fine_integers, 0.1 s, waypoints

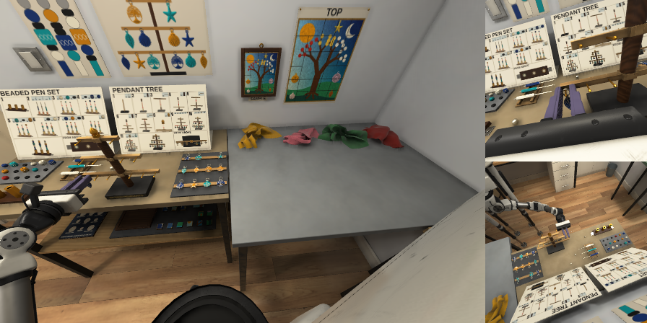R 806 279 85, 93 -36 -12, -36 -93 0, 14. Base. Camera 246 -37 483, 68 -33 -66, -44 -90 0
80584,27919,8514,21524,-3961,18975,1422,0,0,0

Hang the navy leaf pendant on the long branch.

80566,27920,8522,21647,-3985,18872,2422,-20,-29,-1
